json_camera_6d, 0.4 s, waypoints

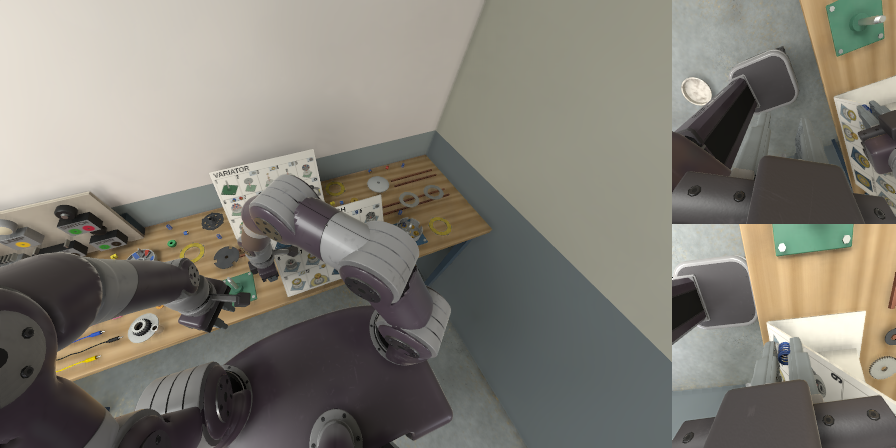R -212 170 792, -1 57 82, -41 -75 51, 14. L -268 222 572, 0 58 82, 21 -80 57, 29. Base. Camera 1754, 0 -57 -82
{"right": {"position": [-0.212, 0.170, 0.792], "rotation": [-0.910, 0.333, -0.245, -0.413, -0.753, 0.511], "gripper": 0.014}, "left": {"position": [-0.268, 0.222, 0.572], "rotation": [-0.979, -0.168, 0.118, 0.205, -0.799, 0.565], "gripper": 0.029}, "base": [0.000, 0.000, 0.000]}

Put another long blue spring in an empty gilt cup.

{"right": {"position": [-0.121, 0.142, 0.781], "rotation": [-0.944, 0.268, -0.193, -0.330, -0.775, 0.538], "gripper": 0.006}, "left": {"position": [-0.267, 0.221, 0.572], "rotation": [-0.979, -0.169, 0.116, 0.205, -0.799, 0.566], "gripper": 0.029}, "base": [0.000, 0.000, 0.000]}
